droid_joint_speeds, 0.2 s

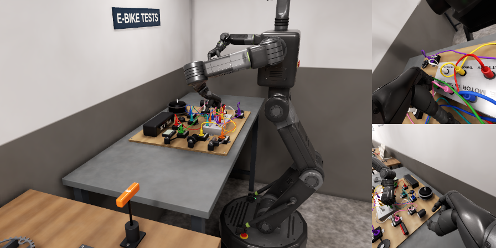R joints 86 78 -86 78 136 -73 -25, 429 -400 1113, -29 50 -82, 86 50 0, 12, tips 15 28 124, 15 66 125, 6 43 74, -10 40 66, -21 39 59. L joints 75 18 -106 90 116 -47 -84, 333 -60 886, 8 -16 -98, 70 71 -6, 57, tips 38 31 112, 20 -41 64, 6 -41 64, -10 -37 59, -21 -37 54. Torso joints 388. Base. Camera -111 1498 1421, 35 -87 -35, -93 -36 -2

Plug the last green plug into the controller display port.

[0.00, 0.00, 0.00, 0.00, 0.00, 0.00, 0.00, 0.87, 0.000, 0.000, 0.000, 0.000, 0.000, 0.000, 0.000, 0.000, 0.000, 0.000, 0.000, 0.000, 0.000, 0.000, 0.000, -0.02, 0.00, -0.01, 0.00, -0.02, 0.01, -0.01, 0.40, 0.000, 0.000, 0.000, 0.000, 0.000, 0.000, 0.000, 0.000, 0.000, 0.000, 0.000, 0.000, 0.000, 0.000, 0.000, 0.000, 0.000, 0.000, 0.00]
